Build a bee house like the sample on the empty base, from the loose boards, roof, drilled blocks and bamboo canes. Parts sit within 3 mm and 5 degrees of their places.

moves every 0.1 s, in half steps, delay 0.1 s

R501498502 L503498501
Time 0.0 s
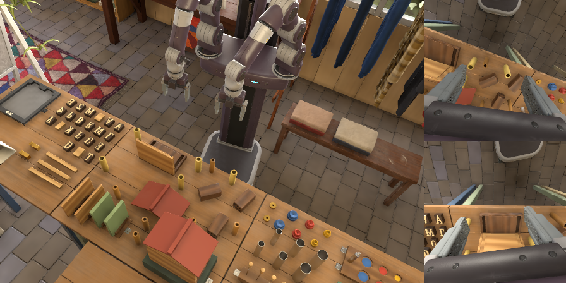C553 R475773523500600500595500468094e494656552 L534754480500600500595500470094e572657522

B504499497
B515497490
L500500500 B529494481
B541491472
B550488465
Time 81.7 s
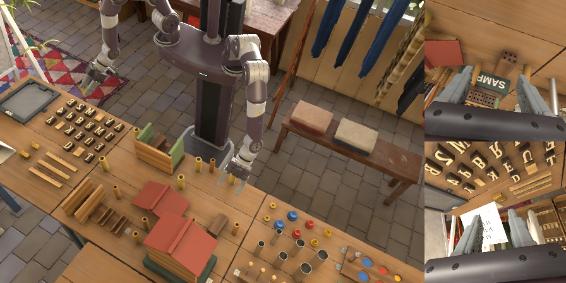C553 R367782534443571459558500418044e416674569 L536806418464582455588512453074e552701480

L505532465491506492500
L502544458491510489500
L499550457491510489500
L497542464491508492500
L498524481
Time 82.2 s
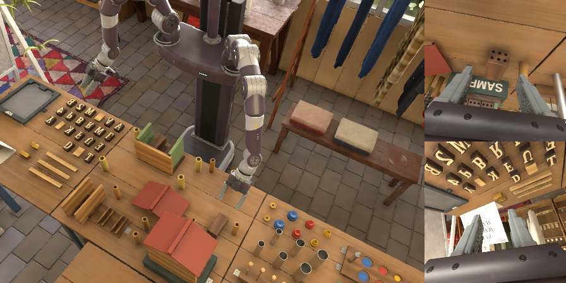C553 R367782534443571459558500418044e416674569 L537817408467581452584502446074e551715476

L499506496
L501498502499500498500
hold
hold
L495512494498500501500
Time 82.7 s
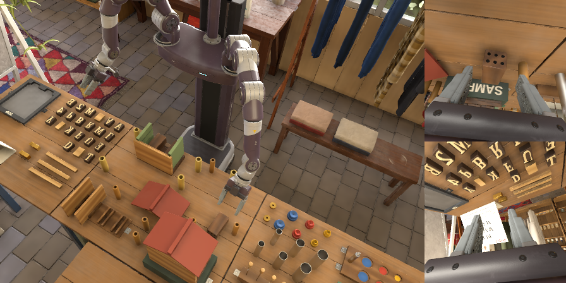C553 R367782534443571459558500418044e416674569 L537819406467581451583500445074e551717476

L488526489
L485538481497500500500
L483544475497500500500
L481542477
L485532481498500501500
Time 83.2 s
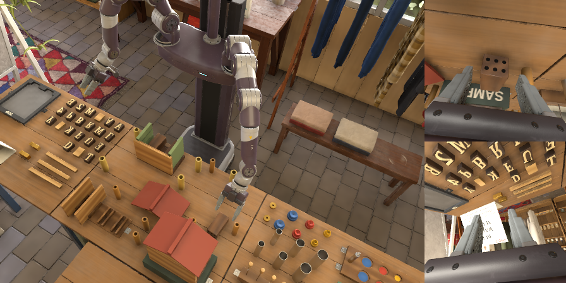C553 R367782534443571459558500418044e416674569 L533828401467580451583500444074e548730474

L493516488
L496506495
hold
hold
L500498500
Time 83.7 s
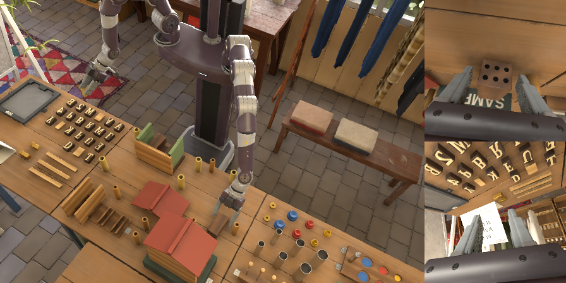C553 R367782534443571459558500418044e416674569 L531832399467580450583500444074e547734474

L500498500500500500465
L500498503
L500498503
hold
hold
hold
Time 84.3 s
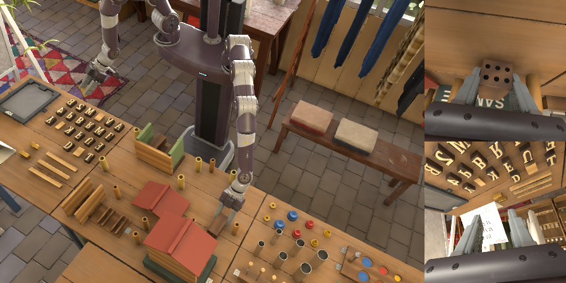C553 R367782534443571459558500418044e416674569 L531832399467580450583500444048e547735474

hold
L499472506
L498444507
L494412512502498503500
L492400522503498508500
L490414523503498508500
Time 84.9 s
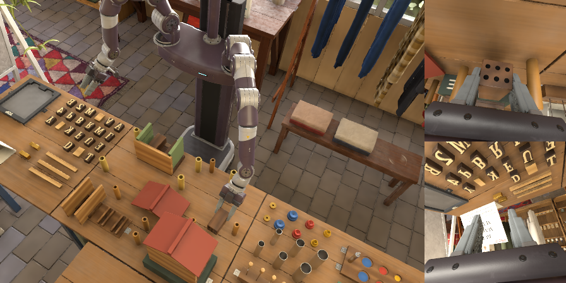C553 R367782534443571459557500418044e416674569 L531817401466580450584502446048e547718474

L490438523503498508500
L487450526505496509500
L485444532504494512500
L476428553505490516500
L466414576509486521500
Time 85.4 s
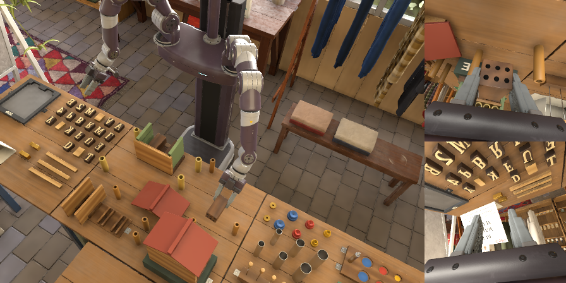C553 R367782534443571459557500418044e416674569 L527801409461578451586512451048e547700479

L458414592510482525500
L450422601511480527500
L448434608510480525500
L448444611510480523500
L447456614509480518500
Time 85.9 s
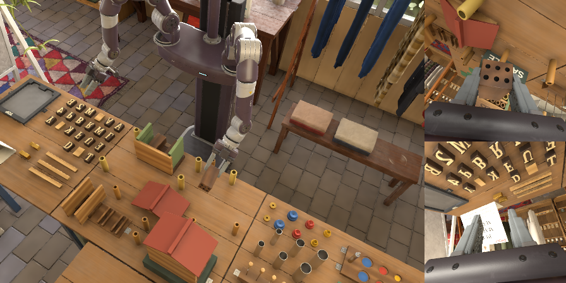C553 R367782534443571459557500418044e416674569 L515782435455573449589534469048e541677494

L444466616507482512500
L442476620505486506500
L444484622504492499500
L441494621502500493500
L442504620500506487500
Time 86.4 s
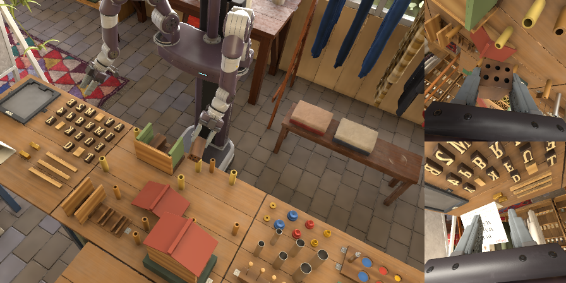C553 R367782534443571459557500418044e416674569 L500777465458574447591537481048e529667511

L441518619499514483500
L440530614497524480500
L439546610493530475500
L442558600492532473500
L448564580491530476500
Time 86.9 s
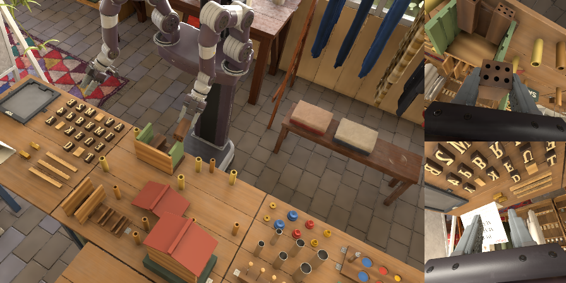C553 R367782534443571459557500418044e416674568 L484787493464579451591517461048e507672525

L460562555492524481500
L475550533493516488500
L487538518495510494500
L487548513496506495500
L482566509497506492500
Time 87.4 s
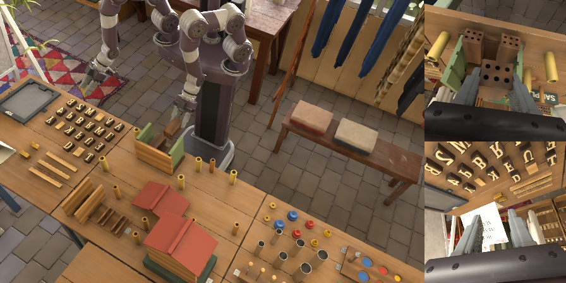C553 R367782534443571459557500418044e416674568 L477801502467580451586504449048e492686529

L481570502497504492500
L486558498498502497500
L494534499
hold
hold
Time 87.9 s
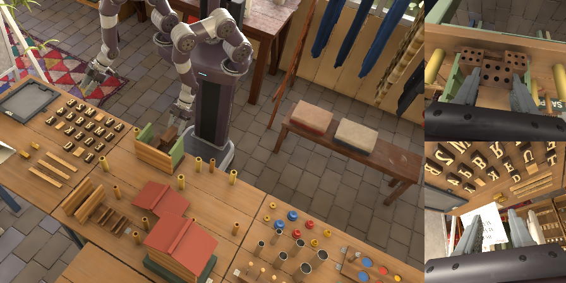C553 R367782534443571459558500418044e416674569 L473814502469581450585500447048e485698529

L503498500500500500500
hold
L500498500
L496500501503498508500
L492502503506494513500
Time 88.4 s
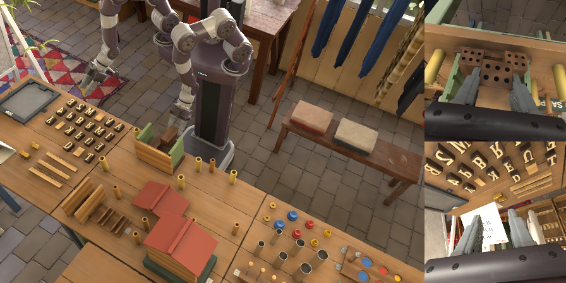C553 R367782534443571459558500418044e416674568 L473814502468581450585502448048e486698529

L490502503508492517500
L492504503506496513500
L498508501503498508500
L503508500501500504500
L506504498
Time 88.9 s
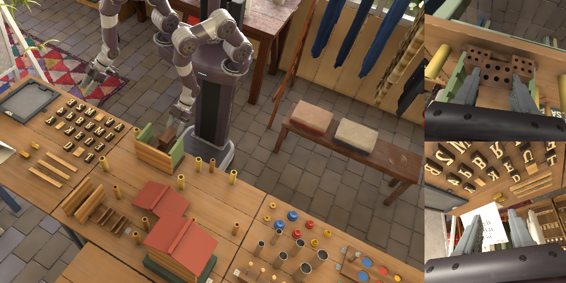C553 R367782534443571459558500418044e416674569 L471816502462580453586512451048e486701527

L507500499
L507498499
L506500501
L501502502498500497500
L500506503497498492500
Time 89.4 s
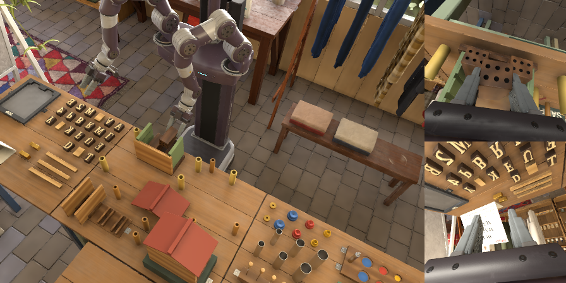C553 R367782534443571459558500418044e416674569 L471816502462579452586511451048e486702527

L500508503495498491500
L500508503495500491500
L503498500501500502500
hold
hold
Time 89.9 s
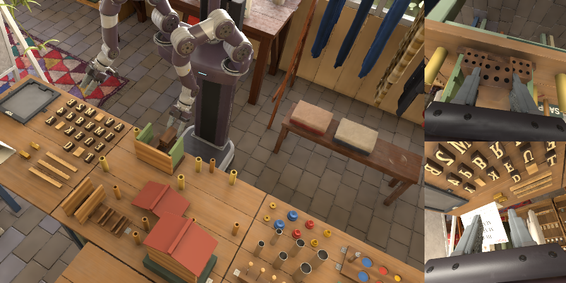C553 R367782534443571459558500418044e416674568 L471817502465579450587508452048e485702528

hold
hold
hold
L503492500503502500500
L503486500
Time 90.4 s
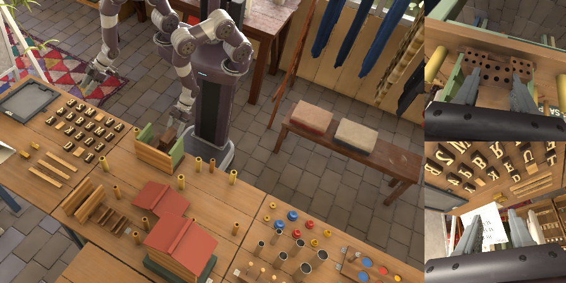C553 R367782534443571459558499418044e416674569 L471816502465580451587509451048e485701528

L504482502502502503500
L502484503
L502490503501500502500
hold
hold
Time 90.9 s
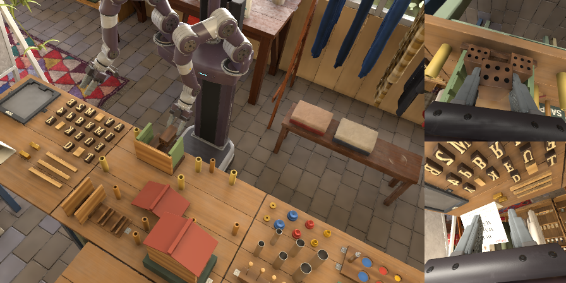C553 R367782534443571459558500418044e416674569 L471813502463580453586511451048e487698527

hold
L500500500498498501500
L498502501
L501504502500498503500
L503508500
L504506499502500503500
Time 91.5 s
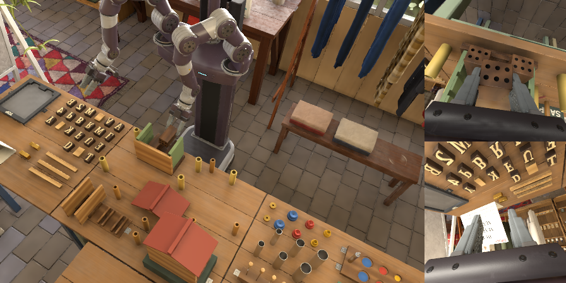C553 R367782534443571459558500418044e416674569 L471815502463580452587511452048e486700528

L508502497
L509500498
L507500499
L503500500496500498500
L501504502496500495500
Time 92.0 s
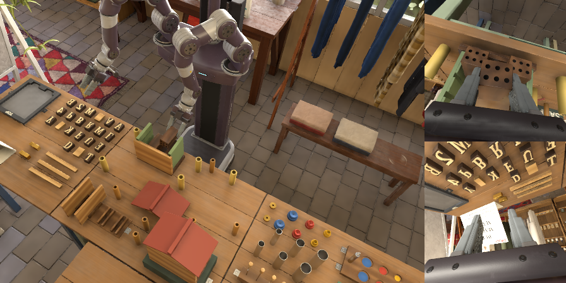C553 R367782534443571459558500418044e416674569 L472816502463580453587512452048e487701526

L500506503497500492500
L500508503495500491500
L500506503495500491500
L503498500501500502500
hold
